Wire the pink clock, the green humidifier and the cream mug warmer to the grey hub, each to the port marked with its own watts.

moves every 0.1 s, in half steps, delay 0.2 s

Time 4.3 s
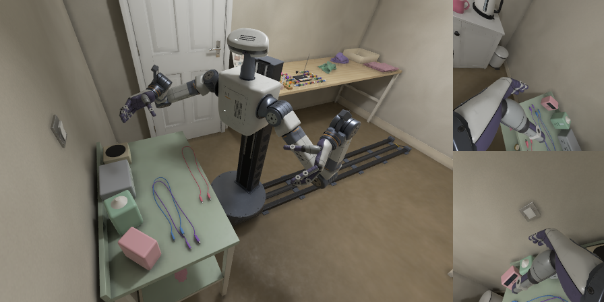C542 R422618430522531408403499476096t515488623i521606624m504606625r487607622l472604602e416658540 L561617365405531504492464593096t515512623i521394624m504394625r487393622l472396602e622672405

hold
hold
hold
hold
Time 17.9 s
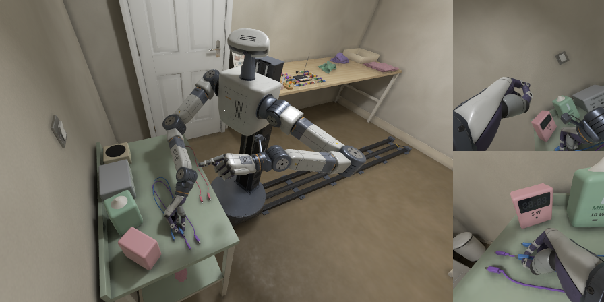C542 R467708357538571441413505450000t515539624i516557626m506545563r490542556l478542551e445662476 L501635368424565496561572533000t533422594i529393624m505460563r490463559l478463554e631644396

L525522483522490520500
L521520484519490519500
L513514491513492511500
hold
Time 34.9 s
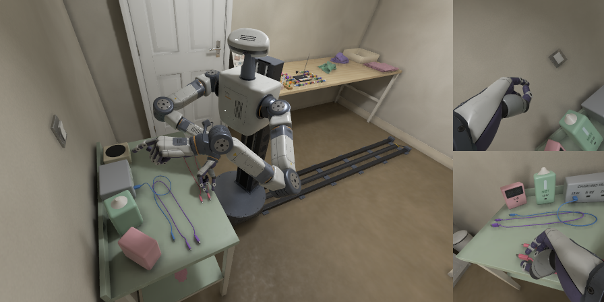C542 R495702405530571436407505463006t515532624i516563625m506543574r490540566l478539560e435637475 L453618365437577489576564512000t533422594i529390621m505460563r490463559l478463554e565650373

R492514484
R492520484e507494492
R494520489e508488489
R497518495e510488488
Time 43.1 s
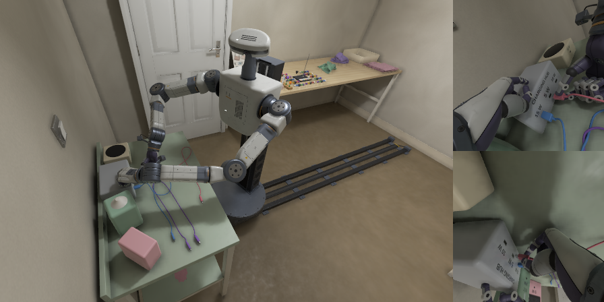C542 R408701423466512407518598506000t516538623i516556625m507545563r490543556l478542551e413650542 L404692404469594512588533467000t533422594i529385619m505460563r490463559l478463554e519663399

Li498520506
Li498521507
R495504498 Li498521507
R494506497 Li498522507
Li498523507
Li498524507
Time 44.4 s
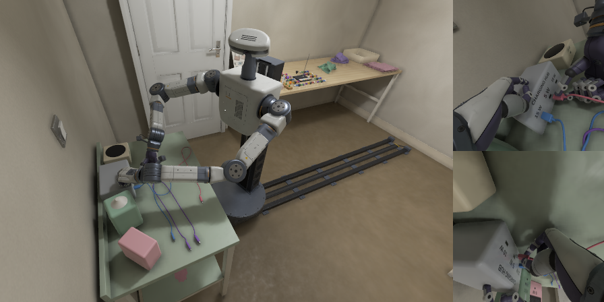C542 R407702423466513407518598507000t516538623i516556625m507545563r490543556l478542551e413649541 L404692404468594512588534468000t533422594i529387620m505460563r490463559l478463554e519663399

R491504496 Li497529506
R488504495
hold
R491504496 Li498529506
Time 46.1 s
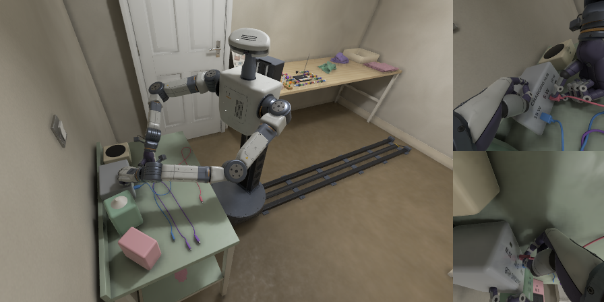C542 R405702422466513407523597506000t513540623i516557625m507545563r490543556l478542551e412648541 L404692405468594512589534468000t533422594i527387620m505460563r490463559l478463554e520664399

Li501534506
hold
hold
R490500494 L505538497i501534506
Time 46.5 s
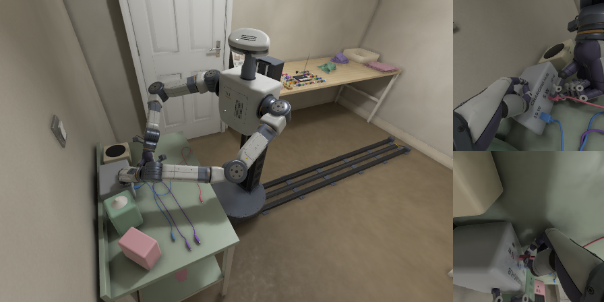C542 R403702422466514407523597506000t512541622i516557625m507545563r490543556l478542551e412648540 L404692405468594512589534469000t533422594i527387620m505460563r490463559l478463554e520664399

R495500496 L503538496
R499502498 L501540497i501534506
R503502501 L501540497i500534506
hold
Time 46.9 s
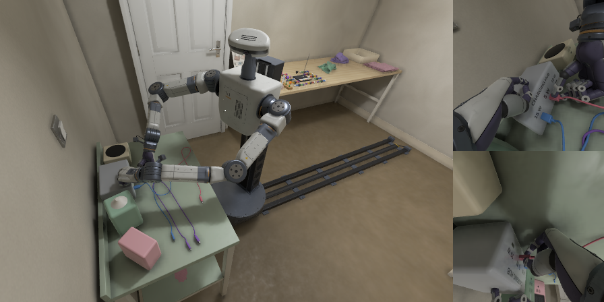C542 R404702422466513407523597506000t513540623i516557625m507545563r490543556l478542551e412648541 L403692404468594512589534469000t533422594i530389621m505460563r490463559l478463554e519663399

hold
R500504500 Li497532505
hold
Rt505530485 L506536499
R500500500t504522491i504475488m500500502r500499502l500499501 L512508496i497531505
R501498502t502505498i501492496m500497504r500498505l501499503 L516472492
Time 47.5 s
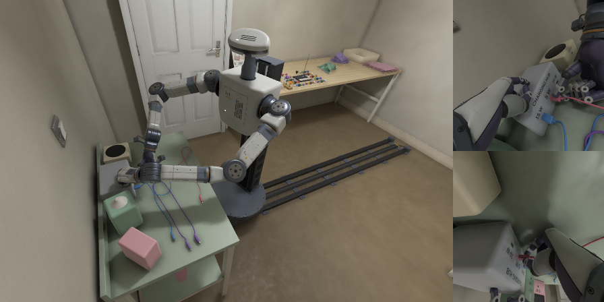C542 R404702422465513407522597505000t513540623i516557625m507545563r490543556l478542551e413649541 L403691404468594513588534468000t533422594i531390621m505460563r490463559l478463554e519663399

R504496507t502493501i499504500m500499509r500498508l501498507 L525434483494498492500i497529505
R507494517t502491501i498506500l501498506 L533406476496492502500i497521502e530468455
R512490528t502491501i499505500m499501505r500499505 L540392472498488510500i500493500
R515486533t500495501i499503500r500500502l500500502 L543396471499484512500i501483498
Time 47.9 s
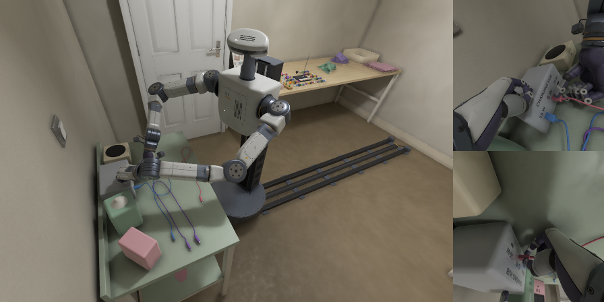C542 R404702422466513407523597505000t514537623i516560625m507543570r490541562l479540556e413648543 L407682402471595510590531469000t533423596i528416626m505460563r490463559l478463554e522659393

R520474535t500499501m500500502 L548404466502482512500i501482497
R526462529501498502500t500501500i500499500r500500501l500500501e499478532 L552408461503482514500i500486497
R536456499502490512500t500501500m500500501e495480503 L559414458502480517500i500490497
R546460467503480523500e492488468 L562416454502480517500i500493497
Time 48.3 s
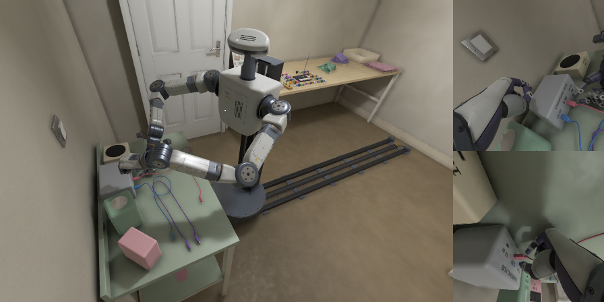C542 R408697429466513407522597505008t515530625i515564625m506543574r490541566l478539559e413646550 L416661395462592506590539480000t533422595i529399624m505460563r490463559l478463554e533655384

R548470450503474528500e492494450 L564422450502480517500i500496498
R543478448504474529500 L566424450502478517500
R541486454504476529500 L569428450502478517500
R540490456504476529500 L571426449501480515500
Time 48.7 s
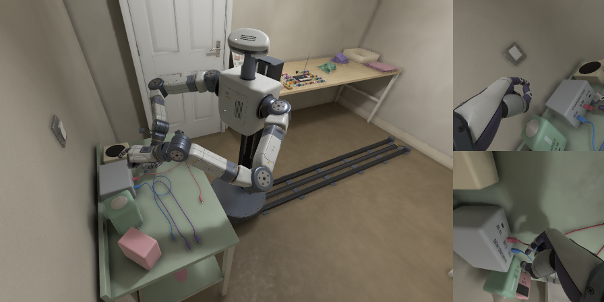C542 R418690423478511403505599510007t515531625i515563625m506543574r490540566l478539560e411644541 L428643385449586501586550494000t533422595i529391621m505460563r490463559l478463554e546654378

R539492457503476528500 L571432447501482515500
R534492457503476528500 L571436447500484513500
R533496460503476528500e500488453 L566442450501486511500
R534496462504476529500 L558448456500490509500
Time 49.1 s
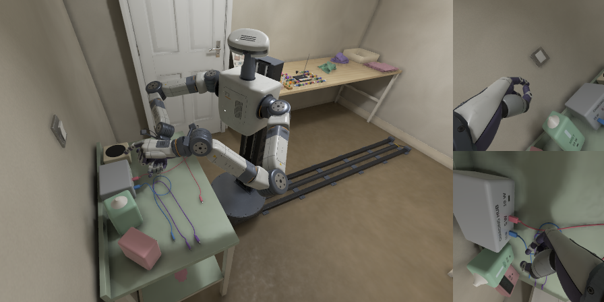C542 R426687413493510401482598511007t515531625i515563625m506543574r490540566l478539560e411644531 L443627373440580494579560507000t533422595i529391621m505460563r490463559l478463554e559652374

R534496462504476529500 L535470473500494504500
R534500462506476529500 L512490489
R532500463505474527500
R531500464503474528500
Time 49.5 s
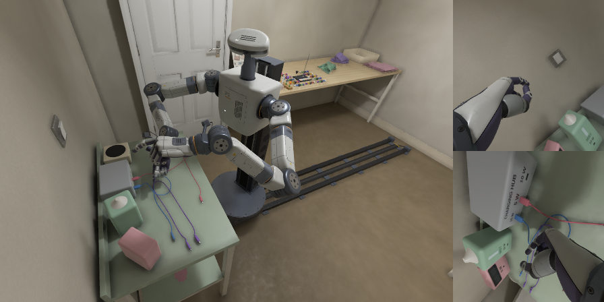C542 R434686405508513401460591509007t515531625i515563625m506543574r490540566l478539560e412641521 L453618366437577490576564512000t533422595i529391621m505460563r490463559l478463554e565650372

R532500463504476529500
R532502463504476529500e510480450
R532502463503476528500
R531502464503476528500
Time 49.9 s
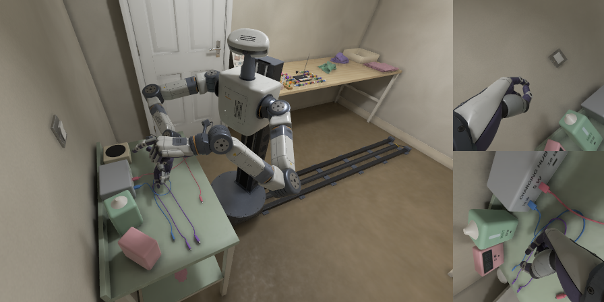C542 R442687397523520405441580503007t515531625i515563625m506543574r490540566l478539560e413638511 L453618365437577490576564512000t533422595i529391621m505460563r490463559l478463554e565650372

R532502463504476529500
R532504463504476529500
R532504463506476529500
R532504463506476529500e522474448
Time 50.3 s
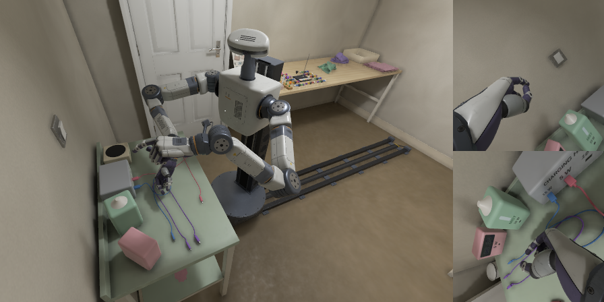C542 R449687389534528410425566492007t515531625i515563625m506543574r490540566l478539560e416635501 L453618366437577490576564512000t533422595i529391621m505460563r490463559l478463554e565650372

R532506463503476528500e522474452
R534506462503474528500
R535506459504476529500
R536508461504476529500
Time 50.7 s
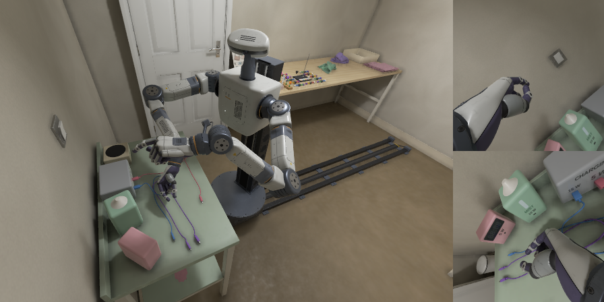C542 R456689381543539419416550480007t515531625i515563625m506543574r490540566l478539560e421630491 L453618365437577490576564512000t533422595i529391621m505460563r490463559l478463554e565650372

R538510460503476528500
R537510458505476527500
R539514457505476527500
R541514454504476529500
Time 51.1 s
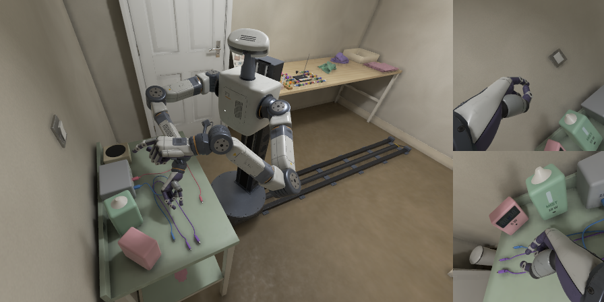C542 R464691373547551428412532465007t515531625i515563625m506543574r490540566l478539560e428627480 L453618365437577490576564512000t533422595i529391621m505460563r490463559l478463554e565650372

R545518452504476529500e547512455
R548520450503476528500e547532460
R548526450504478525500e549548463
R546526451503482523500e550550470
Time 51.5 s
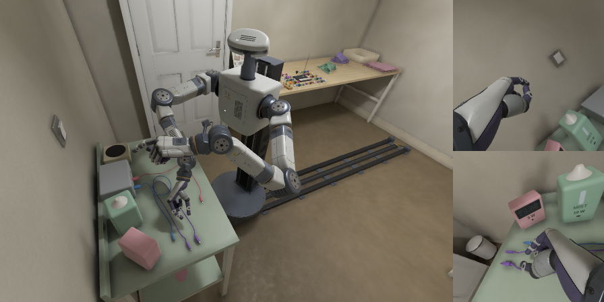C542 R473695363547564439415515450007t515531625i515563625m506543574r490540566l478539560e438629470 L453618365437577490576564512000t533422595i529391621m505460563r490463559l478463554e565650373

R539526459500490513500e547550473
R532524470500496504500e538548482
R517516484e520530494
R504506495
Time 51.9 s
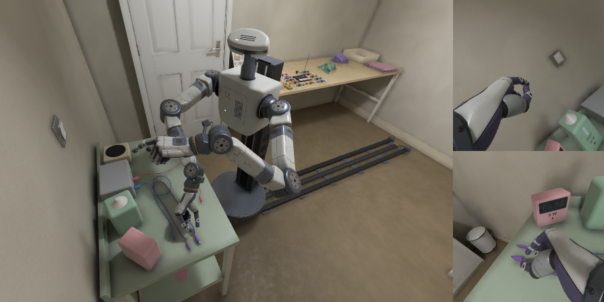C542 R482701354545571445420505441007t515531625i515563625m506543574r490540566l478539560e448639465 L453618365437577490576564512000t533422595i529391621m505460563r490463559l478463554e565650372

hold
hold
hold
hold
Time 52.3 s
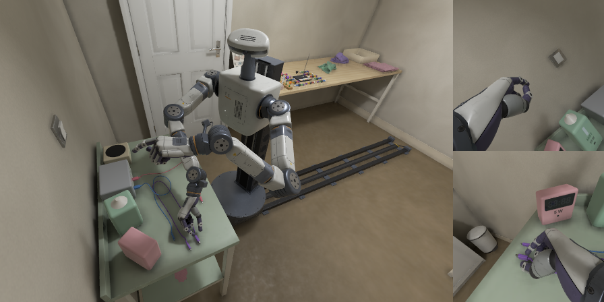C542 R483702353545571445420506441007t515531625i515563625m506543574r490540566l478539560e449640464 L453618365437577490576564512000t533422595i529391621m505460563r490463559l478463554e565650372

R501500502
R504498503
hold
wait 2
R497504490
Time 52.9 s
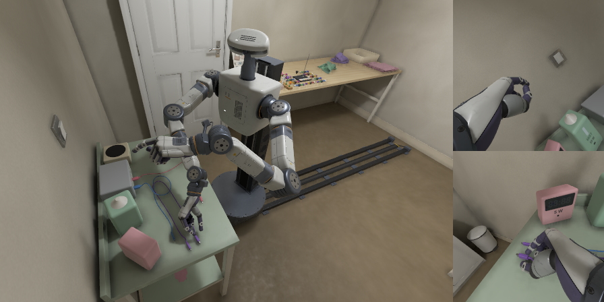C542 R484702353545571445420506441007t515531625i515563625m506543574r490540566l478539560e449640464 L453618365437577490576564512000t533422595i529391621m505460563r490463559l478463554e565650372

R495510482e517520493
R498516483e517528498
R499518489e513526500
R499516494499500503500e510522502
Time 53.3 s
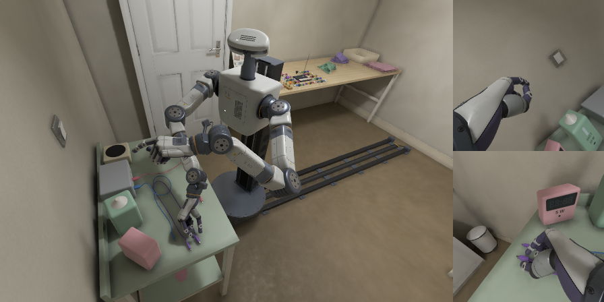C542 R483704350545571445420506441007t515531625i515563625m506543574r490540566l478539560e451643464 L453618365437577490576564512000t533422595i529391621m505460563r490463559l478463554e565650372

R500512496e508522503
R501512497500500500500e506520503
R499510498e505518504
hold
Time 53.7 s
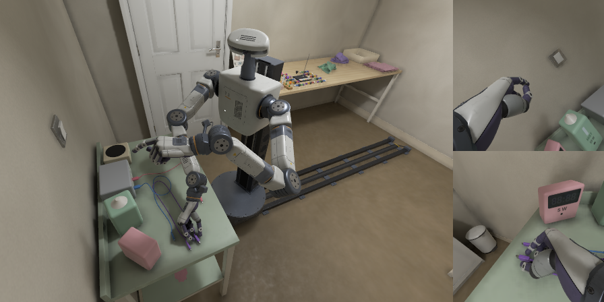C542 R483707349545571445420505441007t515531625i515563625m506543574r490540566l478539560e453648464 L453618365437577490576564512000t533422595i529391621m505460563r490463559l478463554e565650372

hold
hold
Rt500505500i501496500
hold
Rt500505500i500495500
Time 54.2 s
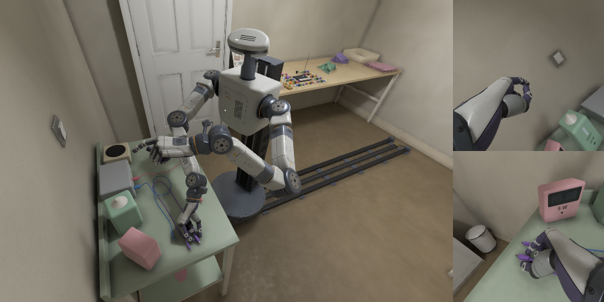C542 R483708349545571445420505441006t515532625i516562625m506543574r490540566l478539560e453649464 L453618365437577490576564512000t533422595i529391621m505460563r490463559l478463554e565650373

Rt500505500i500495500
Rt500505500i500495500
Rt500504499i501496499
Rt501512495i502489495m500500498r500500498l501500498
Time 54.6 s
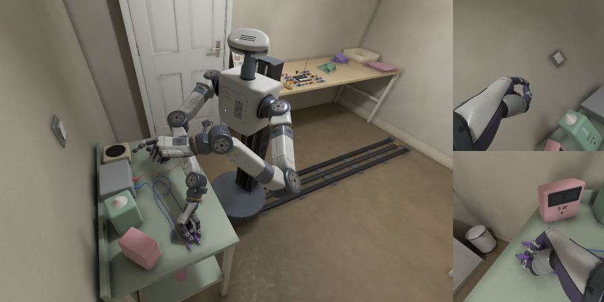C542 R483708349545571445420505441000t515536625i516557626m506543574r490540566l478539560e453649464 L453618365437577490576564512000t533422595i529391621m505460563r490463559l478463554e565650373

Rt502519492i504482492m500500497r500500497
Rt502521491i503480491m500500497r500500497l501500497
Rm500500497r500500497
Rt503519492i496480490m500500497r500500497l501500497
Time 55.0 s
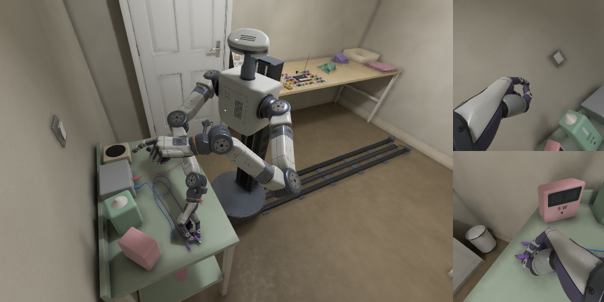C542 R483708349545571445420505441000t515539624i524556625m506544572r490540564l479539557e453649464 L453618365437577490576564512000t533422595i529391621m505460563r490463559l478463554e565650373

Rt506515494i491488494m500500497r500500497
Rm500500497r500500497l500500498
Ri498485493m500500497r500501497l500500498
hold
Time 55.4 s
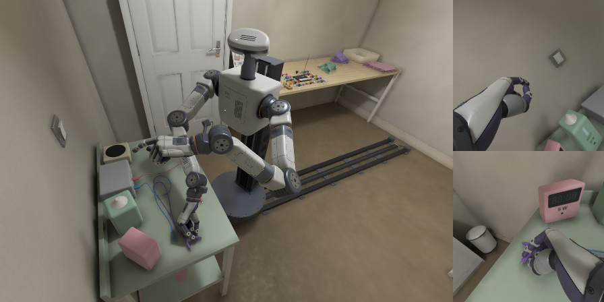C542 R483706349545570445420505441000t502544620i517553624m506544568r490540560l479539554e453649464 L453618366437577490576564512000t533422595i529391621m505460563r490463559l478463554e565650373

Rt509509498i501490496r500500499
R500506500t499501500i496500500m500500501r500499501l500500501
Rt498497500i496504500e500512504
Rt500495500i498505500r500500501
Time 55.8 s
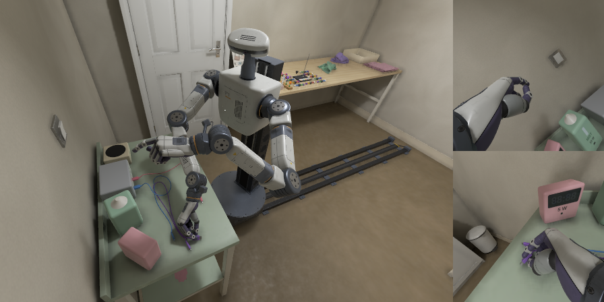C542 R483706349545570445420505441000t502545620i519552624m506544566r490540559l479539553e453649464 L453618366437577490576564512000t533422595i529391621m505460563r490463559l478463554e565650373

R498508501t502489501i498508500m500500502r500500502l500500501
Rt508485503i498509500m500499503l500500502
Rt511484504i497509500m500500505r500500502
Rt513487504i499504501m500500505r500500502l500500502
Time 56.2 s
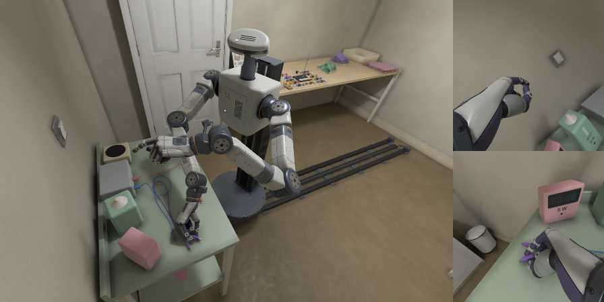C542 R483707349545571445420505441001t506537621i516561624m506543569r490540561l478539555e453650465 L453618366437577490576564512000t533422595i529391621m505460563r490463559l478463554e565650372

Rt507496502i500500501m500500502r500500502
Rt501502501m500500502r500500502l501500502
Rt498504500r500500502
Rr500500502l500500502
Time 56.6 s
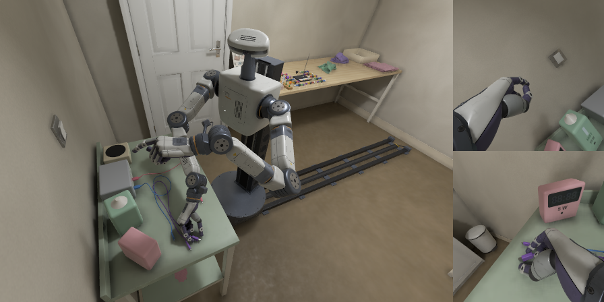C542 R483707349545571445420505441012t516527625i515565626m506543573r490540563l478539557e453650465 L453618365437577490576564512000t533422595i529391621m505460563r490463559l478463554e565650372

Rl500500502
R498500501500496500500t500503499i500497499r500500501
R496500500500486500500t501507498i501493498m500500499r500501500l500500499e492504506
R492498497500476500500t500502500i500498500m500501500r500500501l501500500e489506508
R490500498500472500500t500505499i500496499m500500499r500500499l500500499e490504507
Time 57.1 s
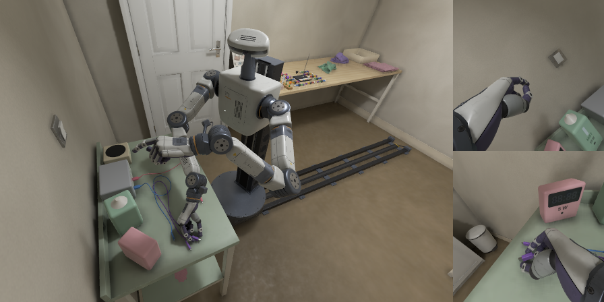C542 R483707349546571446421505439007t515530624i516563625m506543574r490540565l479539559e453651465 L453618365437577490576564512000t533422595i529391621m505460563r490463559l478463554e565650372

R492498497500472500500t501509498i501492498m500500497r500500497l500501498e493496504
R494500497502472499500t500498501i500502501m500500501r500500501l500500501e501494497
R494500497500472500500t499495501i499505501e505502497
R494500497500472500500t499494501i499506501
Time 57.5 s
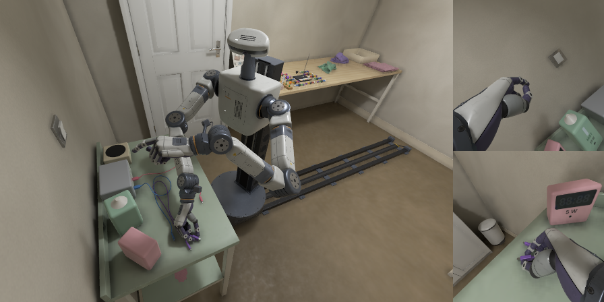C542 R482707349556571457435505425000t516536623i516558624m506543572r491540564l479540558e451650466 L453618365437577490576564512000t533422595i529391621m505460563r490463559l478463554e565650372

R492502497500472500500t500497500i500502500
R493500495500472500500t500499500
R495504498500474500500
hold
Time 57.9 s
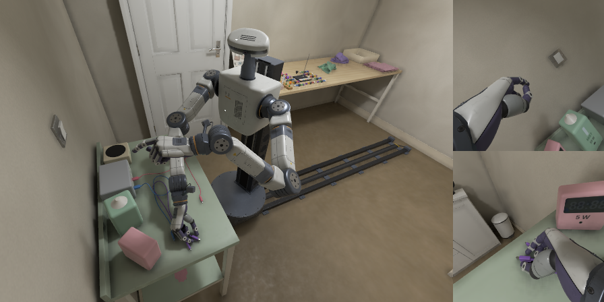C542 R480707349563571469451506413008t515530624i516563625m506544574r491540566l479539560e456653465 L453618366437577490576564512000t533422595i529391621m505460563r490463559l478463554e565650373

R501502502498494501500t500501500
hold
hold
hold
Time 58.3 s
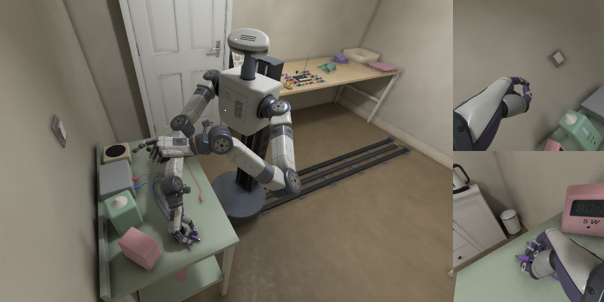C542 R480708349566571475459505409007t515531624i516563625m506544574r491540566l479539560e458655464 L453618365437577490576564512000t533422595i529391621m505460563r490463559l478463554e565650373

Rt500505500i500496500
hold
Ri500496500
Rt500504500i500496500
Rt500504500i500496500
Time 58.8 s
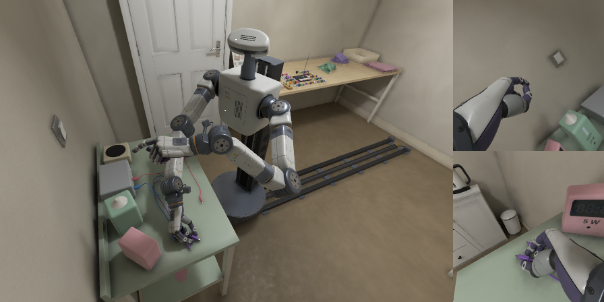C542 R480708349566571475459505409001t515535624i516560625m506544574r491540566l479539560e458655464 L453618365437577490576564512000t533422595i529391621m505460563r490463559l478463554e565650373

Rt500501500i500499500
Rt500506498i501494498m500500499r499500499l500500499
Rt501513495i502487495m500500497r500500497l500500497
Rt502518493i503482493r500500497l501500497
